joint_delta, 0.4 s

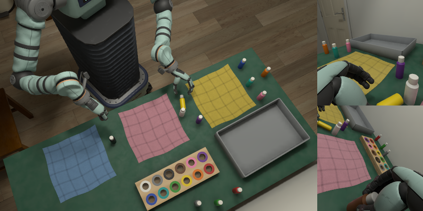R joints 17 46 3 122 78 -106 51, 457 -320 158, 0 0 -100, 99 17 0, 17, tips 13 23 104, 18 52 106, 4 53 105. L joints 40 10 -39 84 7 -82 135, 599 20 67, 49 -45 -75, -71 -70 -4, 46, tips 13 -10 105, 18 -69 105, 4 -68 105. Torso joints 256. Base. Camera 861 -412 1152, -25 26 -93, 70 71 1

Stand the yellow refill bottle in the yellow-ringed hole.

R501500500500500499501485t500511497i500493498m500495498 L494464508442432524580501t500501500i500501500m500500500
